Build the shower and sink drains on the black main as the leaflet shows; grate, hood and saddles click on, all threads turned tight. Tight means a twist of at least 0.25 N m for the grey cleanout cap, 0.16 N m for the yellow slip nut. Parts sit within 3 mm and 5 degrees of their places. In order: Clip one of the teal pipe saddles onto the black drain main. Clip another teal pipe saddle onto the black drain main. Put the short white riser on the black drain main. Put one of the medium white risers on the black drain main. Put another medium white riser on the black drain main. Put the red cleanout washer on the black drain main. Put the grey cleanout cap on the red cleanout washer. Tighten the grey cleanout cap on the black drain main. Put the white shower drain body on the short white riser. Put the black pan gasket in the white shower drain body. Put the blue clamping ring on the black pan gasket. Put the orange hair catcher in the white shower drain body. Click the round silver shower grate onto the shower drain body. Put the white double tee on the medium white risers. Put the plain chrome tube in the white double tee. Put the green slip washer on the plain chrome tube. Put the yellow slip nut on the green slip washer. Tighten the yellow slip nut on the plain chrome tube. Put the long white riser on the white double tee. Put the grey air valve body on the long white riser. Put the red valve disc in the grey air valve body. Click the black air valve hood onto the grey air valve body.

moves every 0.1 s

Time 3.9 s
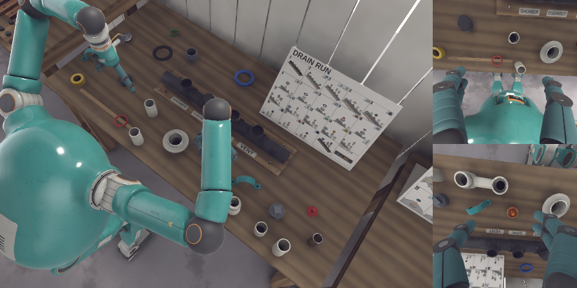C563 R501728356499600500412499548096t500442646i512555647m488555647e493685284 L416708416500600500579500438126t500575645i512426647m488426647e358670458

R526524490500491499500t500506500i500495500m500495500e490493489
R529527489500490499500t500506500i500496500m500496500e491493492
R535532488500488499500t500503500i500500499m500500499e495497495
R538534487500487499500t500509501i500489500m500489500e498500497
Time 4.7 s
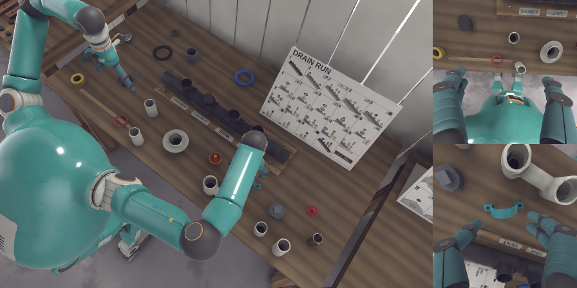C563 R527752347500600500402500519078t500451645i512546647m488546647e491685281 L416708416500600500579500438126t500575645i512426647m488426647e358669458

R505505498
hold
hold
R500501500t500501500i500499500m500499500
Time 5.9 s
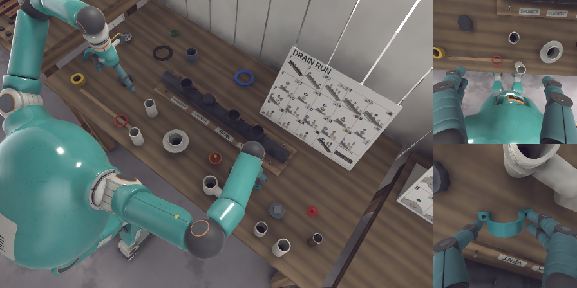C563 R526767346500600500402500518076t500453646i512546647m488546647e493688282 L416708416500600500579500438126t500575645i512426647m488426647e358669458

R500500500
hold
Rt500504500i500496500m500496500
Rt500512500i500488500m500488500
Rt500512500i500488500m500488500
Rt500511500i500489500m500489500
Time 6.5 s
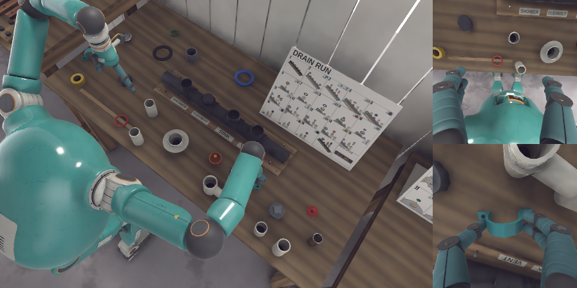C563 R526767346500600500402500518060t500461646i512538647m488538647e493687282 L416708416500600500579500438126t500575645i512426647m488426647e358669458

Rt500502500i500499500m500499500
Rt500508498i500496499m500496499
Rt500513497i500492498m500492498
Rm500491498
Rt500514497i500488498m500488498
Rt500514498
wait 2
R500490500500503500500
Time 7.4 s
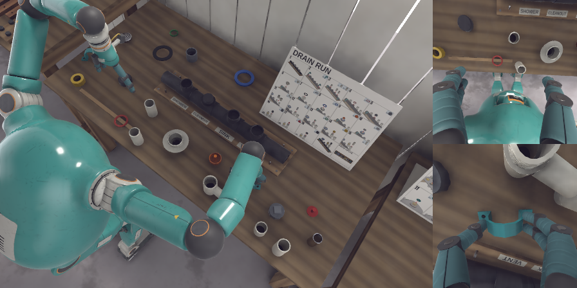C563 R526766346500600500402500519058t500462645i512537646m488537646e493687282 L416708416500600500579500438126t500575645i512426647m488426647e358669458

R500479500500507500500
R501472502500518500500
R504470504500529501500
R508471508500535501500
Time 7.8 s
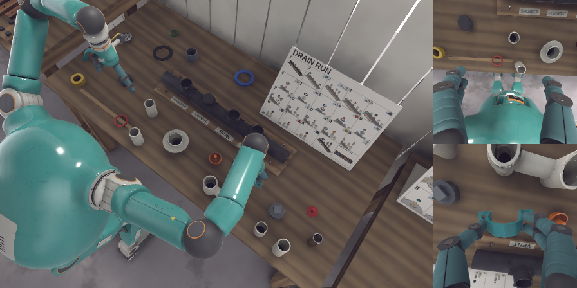C563 R528754348500600500413500549058t500462645i512537646m488537646e492686282 L416708416500600500579500438126t500575645i512426647m488426647e358669458

R512475511500536500500
R517482515500535500500
R521488518500535501500
R523494520500536501500
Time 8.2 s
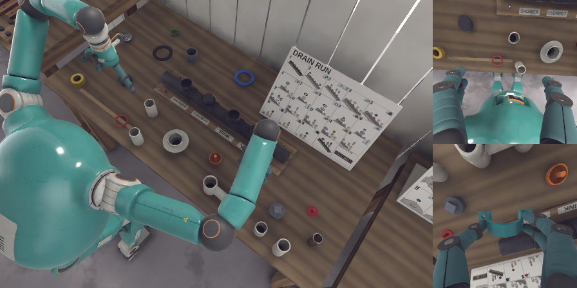C563 R536747355499600500449500586058t500462645i512537646m488537646e501698288 L416708416500600500579500438126t500575645i512426647m488426647e358669458

R524498521500537500500e522538531
R523499522500537499500e517527534
R523499522500535500500e512519533
R523501521500535500500e509511533 Le500499500
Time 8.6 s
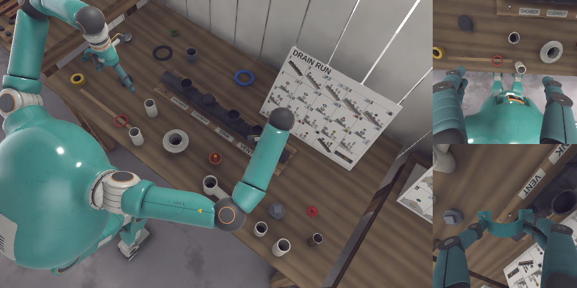C563 R545746363499600500495500600058t500462645i512537646m488537646e509711302 L416708416500600500579500438126t500575645i512426647m488426647e358669458

R523501521500535500500e507502531
R523500521500535500500e505501533
R523499521500534499500
R518501517500528499500
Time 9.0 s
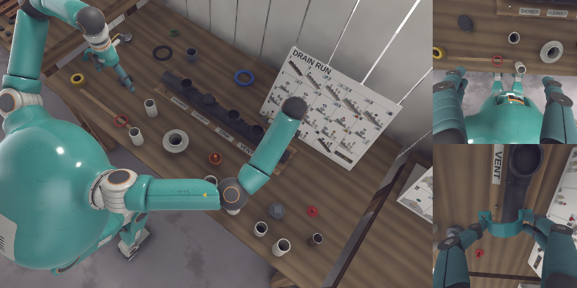C563 R555746373499600500545501589058t500462645i512537646m488537646e511712317 L416708416500600500579500438126t500575645i512426647m488426647e358669458

R513500512500521500500
R507500506500511500500
R503500502
hold
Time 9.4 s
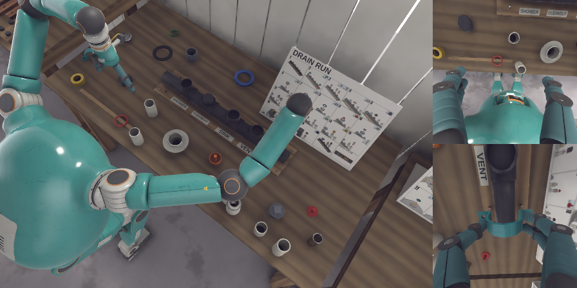C563 R558746376499600500562501578058t500462645i512537646m488537646e511713324 L416708416500600500579500438126t500575645i512426647m488426647e358669458

hold
R500511501t500516497i500486498m500486498
R500522502t500519496i500484497m500484497
R500525501500499500500
